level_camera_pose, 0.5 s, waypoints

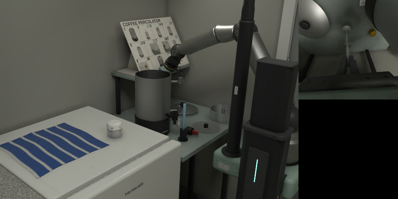R 61 504 1635, -38 86 33, -66 0 -75, 9. Base. Camera 686, 0 34 94, 100 -1 0
R515626659462586533434500425009 B500500500

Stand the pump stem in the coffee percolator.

R522603650458586528444500417000
